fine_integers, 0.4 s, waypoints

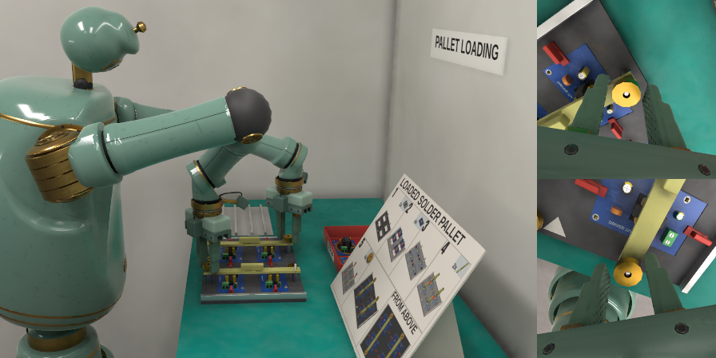R 339 -20 53, 1 0 -100, 51 -86 0, 34. L 548 118 54, 0 0 -100, 66 -75 0, 34. Base. Camera 254 -1261 611, 17 95 -28, 99 -17 1
33851,-1984,5347,30258,8387,78,3407,54771,11830,5370,29422,11003,55,3423,0,0,0

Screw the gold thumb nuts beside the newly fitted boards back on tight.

33879,-2016,5408,31186,3535,52,7,54778,11854,5452,30781,6276,33,23,-1,-3,11
